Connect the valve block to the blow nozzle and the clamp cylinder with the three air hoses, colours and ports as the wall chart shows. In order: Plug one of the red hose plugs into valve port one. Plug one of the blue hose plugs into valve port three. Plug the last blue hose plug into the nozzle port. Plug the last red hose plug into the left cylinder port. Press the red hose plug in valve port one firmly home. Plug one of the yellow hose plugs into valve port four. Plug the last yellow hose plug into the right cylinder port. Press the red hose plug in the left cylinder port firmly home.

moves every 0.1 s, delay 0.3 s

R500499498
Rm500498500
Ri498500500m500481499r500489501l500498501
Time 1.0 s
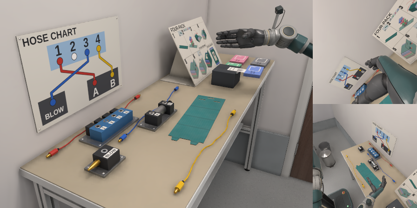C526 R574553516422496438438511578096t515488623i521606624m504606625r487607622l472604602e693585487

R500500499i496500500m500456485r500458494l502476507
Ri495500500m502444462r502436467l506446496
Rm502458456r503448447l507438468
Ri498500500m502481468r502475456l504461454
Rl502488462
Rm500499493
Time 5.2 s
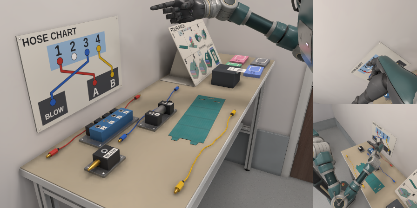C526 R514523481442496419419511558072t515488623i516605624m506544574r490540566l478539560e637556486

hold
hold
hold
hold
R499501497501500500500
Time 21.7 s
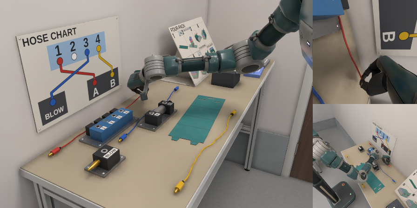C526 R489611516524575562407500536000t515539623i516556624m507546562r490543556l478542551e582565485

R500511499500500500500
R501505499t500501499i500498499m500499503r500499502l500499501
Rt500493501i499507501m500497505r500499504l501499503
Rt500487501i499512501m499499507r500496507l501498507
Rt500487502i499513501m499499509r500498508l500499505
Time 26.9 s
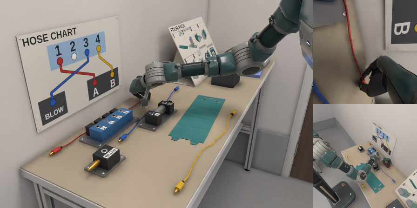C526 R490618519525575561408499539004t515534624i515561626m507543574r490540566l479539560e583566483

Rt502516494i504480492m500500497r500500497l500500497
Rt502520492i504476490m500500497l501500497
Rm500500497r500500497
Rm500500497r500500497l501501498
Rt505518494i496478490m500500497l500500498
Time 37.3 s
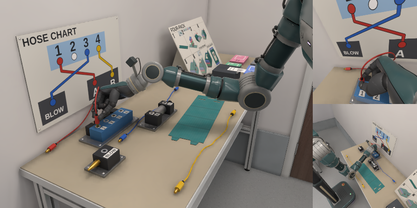C526 R458600446458568440415495553001t516535624i516558626m507546563r490543556l478542550e580583452

R500492499t503526489i505471486
Rt502519493i504479491m500500499
Rt501514495i503484494
hold
hold
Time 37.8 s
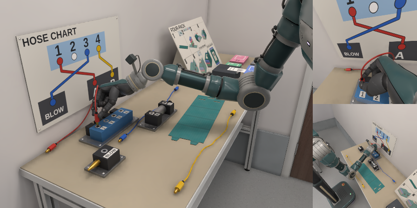C526 R458598446459569440415495553001t515535624i516558626m507546563r490543556l478542550e580583452

R501500499499500496500m500500501
R500501499497500493500
R500502499498500494500
R500504499
R501504499
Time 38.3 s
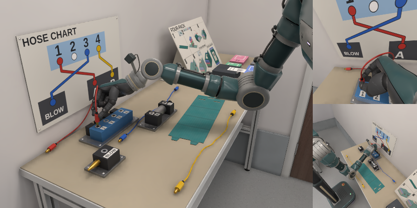C526 R458598446461570440415499553002t515535624i517558626m507546562r490543556l478542550e579583452

R501504499
hold
Rt502516495i502482493
Rt502519494i503479492
Rt502522492i503476490
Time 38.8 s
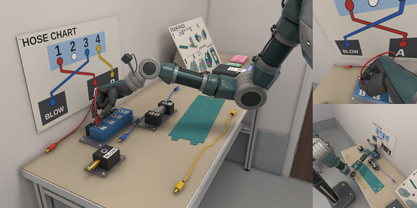C526 R458600446464570439415502553002t515535624i517558626m507546563r490543556l478542550e578582453

Rt502525490i501474488
R501498498t504516495i494484493m500500499
R501496499t507516495i499482493
R501495499t508520493i501479491
Rt507520493i502480491
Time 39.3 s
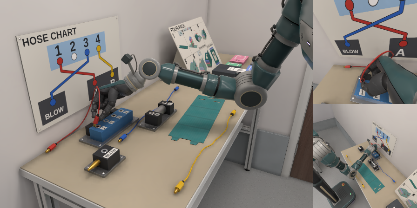C526 R458600446464570439415502553000t509536623i519556626m507546563r490543556l478542550e578582453

R501497499t506514495i498486494
hold
hold
R500501499500500505500m500499501
R500502499501500509500
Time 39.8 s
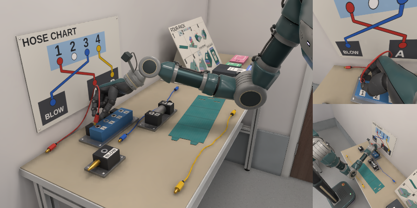C526 R458598446464570439415502553001t509535624i519556626m507546562r490543556l478542550e577582453

R501503498501501507500t505517495i501485494
R501503498t505516495i501486494
R500504498500500501500
R500505499
R501505499t503517495i502484494
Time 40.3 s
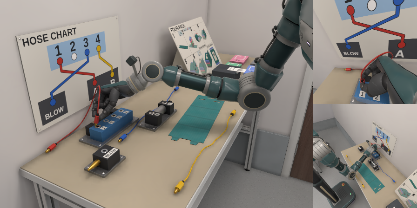C526 R457599446458567439416495554002t511534624i517556626m507545563r490543556l478542550e580583452

Rt503520493i503481492
Rt503523491i503478490
Rt503526490i503476489
Rt504528488i501473486
R500500498t505530487i502471484
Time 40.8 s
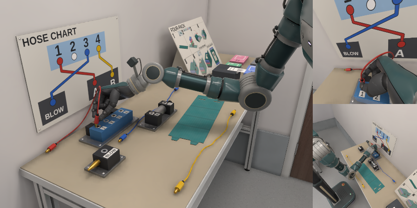C526 R457600446457567439416494553001t512534624i519556626m507545563r490543556l478542550e580583452

R500497498
R500494498
Rt509528489i504474487
Rt511520493i502482492m500501499
Rt512514497i501489496
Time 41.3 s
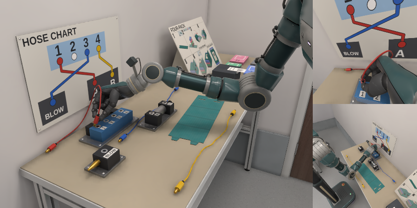C526 R457599446457567439416495553000t506535623i517555625m507545563r490543556l478542550e580583452

hold
R501499499i495489495
R501499499497500496500i499485494
R500500499494500490500t506515496
R499500500492500486500
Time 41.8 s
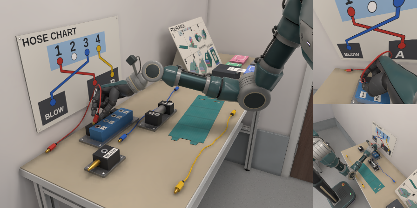C526 R457598446457567439416495553000t507536623i518556626m507546562r490543556l478542550e580583452

R499500500491500486500t502516495i503484494m500499501
R500499500492500487500t502517494i503483493
R500499499493500488500t502516495i503484494
R500500499493500489500t503515495
R500500499494500490500
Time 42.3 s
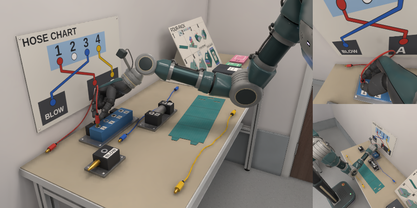C526 R457599446470566431417517553001t508534624i516556626m507545562r490543556l478542550e574581454

R500500500495500491500
R500500499495500492500
R500500499495500493500
R500499499496500494500
R501500499497500495500
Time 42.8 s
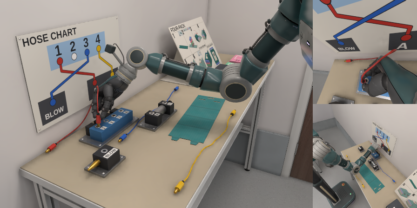C526 R457599446482563424422538550000t505535623i517555625m507545563r490543556l478542550e567577456

R501500499498499496500
R500501499499500497500
R500503499
R501504499
R501505499
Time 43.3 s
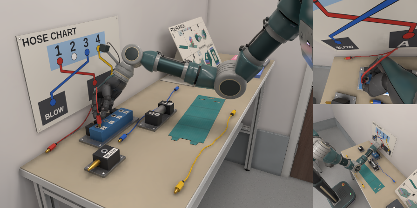C526 R458599446489559420426549546000t505535623i517555625m507545563r490543556l478542550e563575457

Rt505518495i502484494
R501504498t505522493i502482492
Rt506525491i503480490
Rt507525490
Rt516512498i498490496m500501499
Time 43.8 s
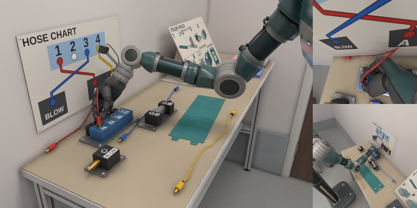C526 R457600446489559420427549547000t504534623i518553625m507545563r490543556l478542550e562575456

Rt510498502i499503502
Rt508500502i499502502
Rt506489506i497514506m499498512r500497510l501497509
Rt507491506i498511506
Rt507492505r500498509
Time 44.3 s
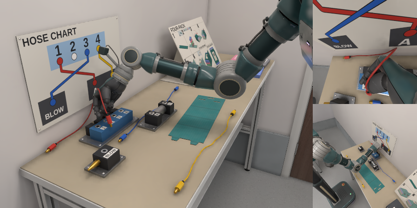C526 R457601446489559420427549547000t509551618i519538619m507546562r490543556l478542550e562575456

Rt507495505i499508504
Rt507497504i499505502
hold
Rt508503499i500496498r500500499
Rt510517493i503485492m500499497r500500497l500500498
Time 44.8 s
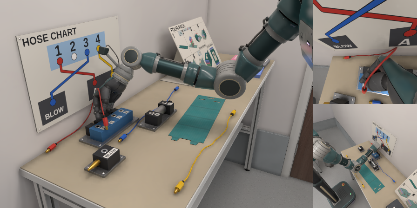C526 R457601446489559420427549547000t507549622i518543623m506544574r490540566l479539559e563575456

Rt511527487i505476485m500500497l500500497
Rt511527487i505477485m500500497r500500497l501500497
Rt510524488i504480487m500500497r500500497l501501497
Rr500500497
Rm500500497r500500497l500500498
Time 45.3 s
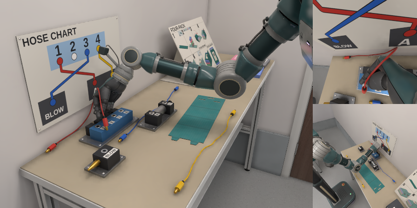C526 R457601446489559420427549547000t508552621i519538620m506546572r490540563l479539557e563575456

Ri504482488r500500497l500500498
Rm500500497l500500498
Rr500501498l500501498
Rm500500497r500501498l500501498
hold
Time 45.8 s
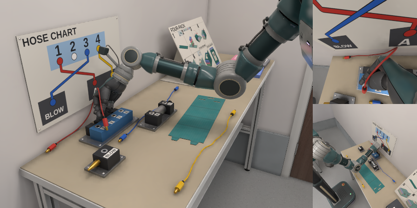C526 R457601446489559420427549547000t508554621i519537620m506547571r490540559l479540554e563575456

Rr499501499l500501499
Rm500500497
Rr499501499
Rr500502499
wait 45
Rm501499499
hold
hold
hold
hold
hold
hold
hold
hold
hold
R500496496502505501500e505501503
R499493493503510502500e510503504
R499495494502508501500e507503503
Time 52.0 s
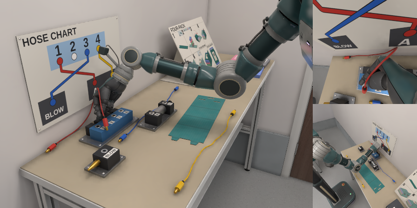C526 R457601446489559420427549547000t507554620i519536619m506549568r490543556l478542551e563575456

Re501501501
R500499499500501500500
hold
hold
hold
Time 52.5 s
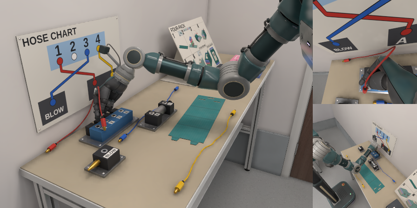C526 R457600444480561423431547555000t507554620i519536619m506549568r490543556l478542551e565576457

hold
hold
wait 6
R499496495502506501500
R497493491503511502500e505504496
R496492486504514503500e505504497
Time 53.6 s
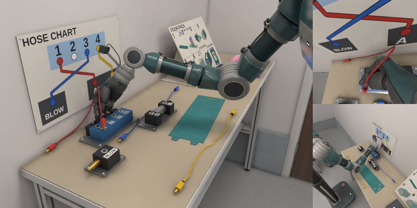C526 R457599444480561423431547555000t507554620i519536619m506549568r490543556l478542551e565576457

R494493486504514503500e503504494
R494495485504514502500e500503492
R493497485504514502500e498501493
R493498485504515502500e496500494
R493499484504515502500e494500494
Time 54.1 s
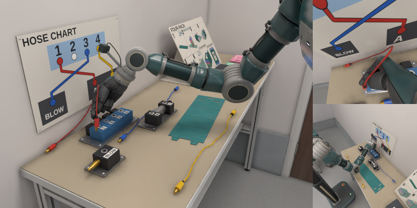C526 R454597441465564431441542569000t507554620i519536619m506549568r490543556l478542551e568578455

R492500484504514502500e492499493
R492502484504514502500e490498491
R492503484505514502500e489497490
R492504484505514503500e487496489
R493505484504514503500e486496489
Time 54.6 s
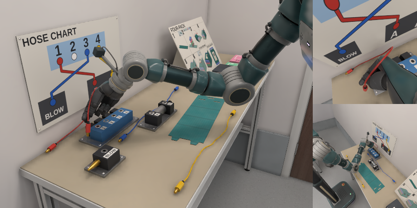C526 R450597434447566447460535585000t507554620i519536619m506549568r490543556l478542551e566578451

R494506485504515502500e485495488
R494507486504515502500e485496482
R494508487504514502500
R495507487504514502500
R497506489504513502500e485493481
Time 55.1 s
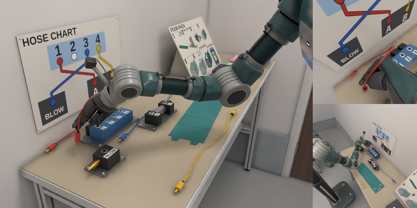C526 R445599427433567468482527595000t507554620i519536619m506549568r490543556l478542551e559577446

R499510493503508501500e488493494
R500514499e494496501
R501515500500501500500e499499500
R501513499
R501510498
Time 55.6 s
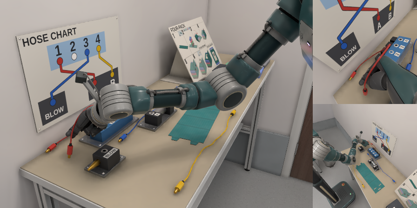C526 R442604422425566488503520598000t507554620i519536619m506549568r490543556l478542551e553574436

R501509499
R501507499
R501506499
hold
hold
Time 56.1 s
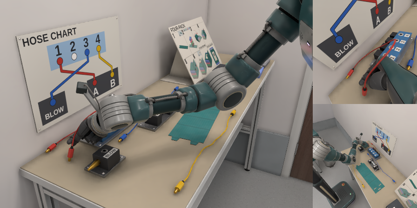C526 R442610423425566489504521598000t507554620i519536619m506549568r490543556l478542551e553574435

hold
R501500499
hold
hold
hold
hold
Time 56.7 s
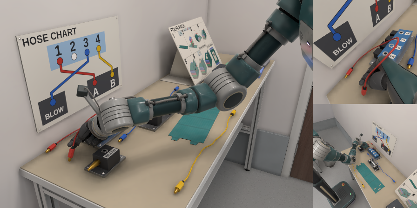C526 R442612422425566489504521598000t507554620i519536619m506549568r490543556l478542551e553575435

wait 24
R504498499502499494500e493495505
R507497498505497488500t513533479i506474478m500498499e488490508
R508496498507496485500t514537474i508470473e487489506
R509497498507496484500t514537474i507471473m500499499e488491501
R510497498506495483500t514533476i505481481e489491500
R511497498506494483500i504483483e487489503
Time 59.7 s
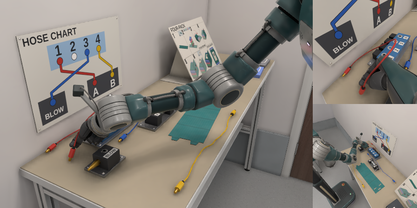C526 R444612422433574490503516599000t507556619i520532617m506549568r490543556l478542551e551573437

R511495498507494484500t513530478i504484484e486487506
R511495499508493485500t512529479m500498500e488489506
R511493499505492486500t511528480
R511491498502492488500
R511488498501492491500m500498500
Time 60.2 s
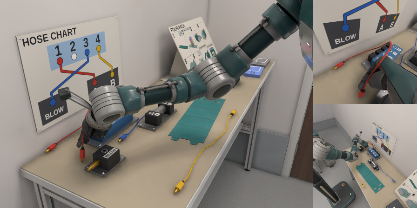C526 R450611422458590496496503600000t509563616i522524612m506551567r490543556l478542551e545568439

R511486499501491494500i504485486
R512482500500490499500t508514490i501497497m500497502r500499502l500499501
R513478499499489503500t502487504i496522511m500495504r500499504l501497503
R513475500498487507500t504467508i494536513m500493507r500497507l501498507
R513473500497486510500t502467508i494541513m500494506r500498508
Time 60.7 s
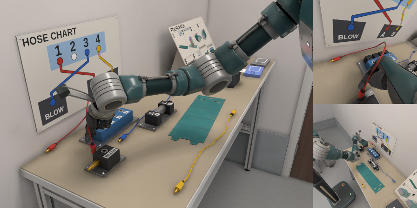C526 R456605422474596495480500598000t510563616i522525612m506552568r490543556l478542551e544566443

R513472501496486512500t502471506e522502533
R512474500495487512500i497522504m500499500r500500502l500500502e521500531
R507483500496491508500t504493501r500500501
Rt504497500i499502500l500500501
Rm500499500l500500501
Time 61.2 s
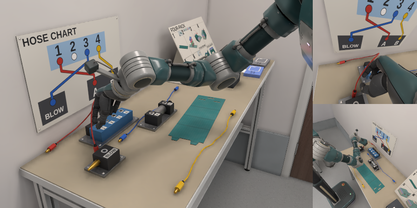C526 R463592422462591482458500591010t511530624i516565625m506545574r490540565l479539558e553569458

hold
hold
hold
hold
hold
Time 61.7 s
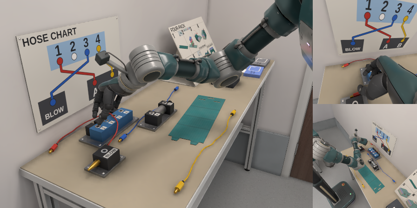C526 R463589422459588478453500588015t515525624i515568625m506544574r490540566l479539560e557568463

hold
R506509502500502501500t500502500i500497500
R510518506500504502500t500505499i500495499
R513523509499505502500t502520495i503480494m500500498r500501498l500500498
R513523509499505502500t500502500i500498500m501500500r500501500l501500500
R512523509500505502500t501511497i502489497m500500499r500500499l500500499
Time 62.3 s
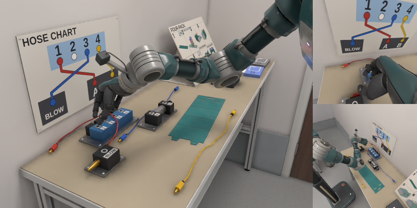C526 R464590423458588478454500589015t515525624i515568625m506543574r490540566l479539560e558569463

R512523509500505502500t499492503i498509503m500500501r500500501l500500501e516506504
R512523509499505503500e516505505
R512521508499504503500
R508513504
R503504501500501500500
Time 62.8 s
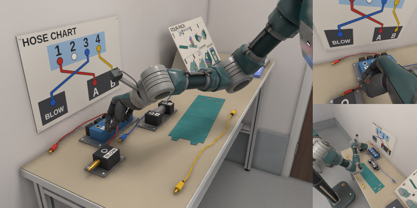C526 R470602428453586481462500592000t516537622i517555623m506543573r490540565l479539559e567574465

Ri500501500
hold
R500500498t500501500i500500501
R496504493i499500500
R492509489i500499500
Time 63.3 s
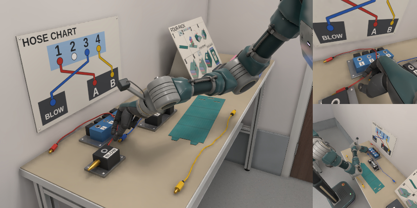C526 R473608431450585482466500594009t515530625i515563625m506544574r490540566l478539560e572575466

R491512490
R492513494
R494511497
R496508498i500501500
R498504498
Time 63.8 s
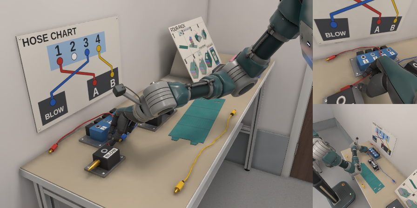C526 R470612428451585482466500594007t515531625i515563626m506543574r490540566l478539560e569576462

hold
hold
Rt500504500i500497500
Rt500506500i500495500
Rt500506500i500495500
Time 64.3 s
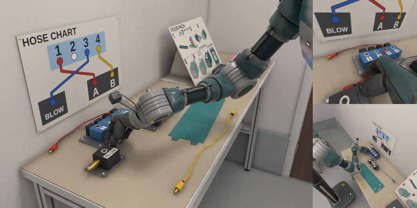C526 R468615427451585482466500594008t515531625i516563626m506543574r490540566l478539560e568576460

Rt500506500i501494500
Rt500506500i501494500
Rt500506500i501494500
Rt500507499i501493499
Rt500508499i501493498
Ri501492498
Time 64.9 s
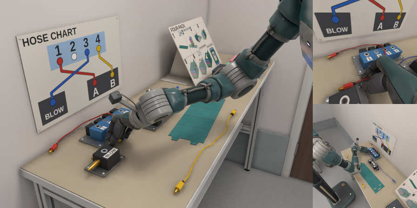C526 R468615427451585482466500594000t515538625i516557626m506543574r490540566l478539560e568576460

Rt500506498i501494498
Rt500510496i502489496m500500498r500500499l501500499
Rt500515494i502485494m500500497r500500497l501500497
Rt500518494i502486495m500500497
Ri502486495m500500497r500500497
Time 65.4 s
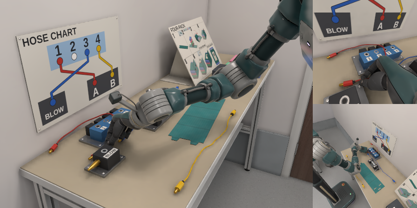C526 R468615427451585482466500594000t516540626i516555626m506543574r490540566l478539560e569576460

Rm500500497r500500497l500500498
Rt501519494m500500497l501500498
Rm500500497r500500497l501501498
Rm500500497r500500497l500501498
R500495499m500500497l500500498
R498489499m500500497r500501497l500500498
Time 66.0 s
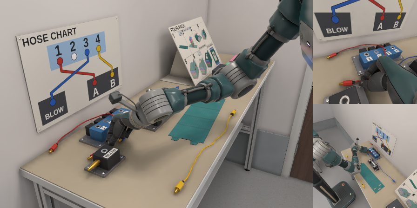C526 R468615427451585482466500594000t516539626i516553626m506544568r490540561l479539555e568576460

R494484498l500501498e491495502
R488483495m500501498e486494498
R479486492500502501500r499501499e479494489
R471492489500504502500m500501499l500501499e474494480
R467500487500505502500r499501499
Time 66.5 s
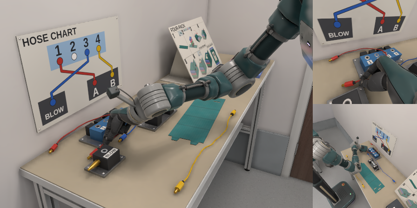C526 R466611427450585482466500594000t516539626i516553626m506544564r491541557l479541552e567576460

R468507487500505501500r500502499
R479513491
R491515495r500501500
R500515499
R502513500
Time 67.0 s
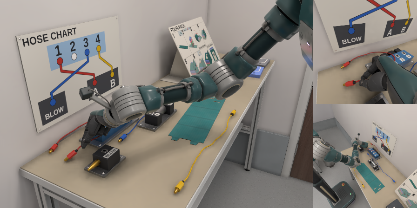C526 R450610421448584485472500596000t516539626i516553626m506545563r490543556l478542551e555572450

R502508500t500510496i501492497m500500502r500499502l500499501
Rt500497499i500505500m500499507r500499504l501499503
Rt500488499i499514500m500500508r500497507l501497506
Rt499487498i498518499m500500506r500498508l501498507
Ri499516498m500500505r500499506
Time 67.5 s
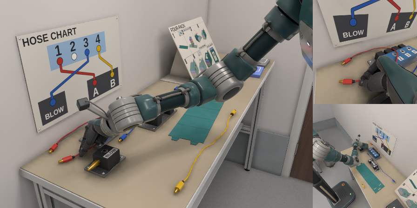C526 R450617421448584485472500596000t516538626i516552626m506545564r490542557l478541551e554573446

Rt499495499i499507499m500499504r500500502
R500500499t500499500i500501500r500500502l500500501
Rr500500501l500500501
hold
hold
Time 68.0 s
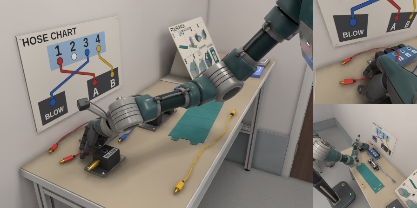C526 R450617421448584485472500596017t515525624i515570625m506544574r490540565l479539559e554573446

R494497495499493502500
R488496492498485504500
R485495491498482504500e497493516
R486496491499483504500
R488504493499489503500
R493511495499495501500
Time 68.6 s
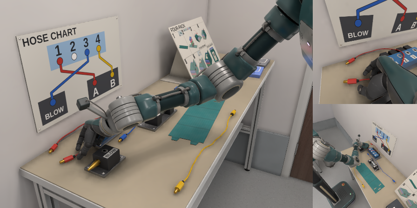C526 R447616419447582479463500593016t515525624i515569625m506543574r490540566l479539560e554572448

R497509496
hold
R501502499
hold
R501502499501499500500t500504499i501495499m500500499r500500499
